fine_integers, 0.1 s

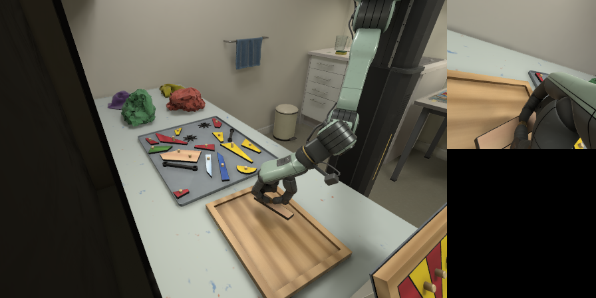R 680 211 68, 6 -4 -100, 75 -66 7, 0, tips 22 42 128, 25 67 131, 8 54 76, -14 52 67. Base. Camera 1038 582 566, -41 -74 -53, -87 49 -2
67963,21063,6751,28077,12716,634,0,2231,4165,12800,2454,6712,13075,807,5379,7576,-1422,5197,6704,0,0,0

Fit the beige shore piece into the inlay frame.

65323,25673,6532,28559,11695,519,16,2346,4959,12476,2627,5956,12689,808,5328,7613,-1425,5200,6697,0,0,0
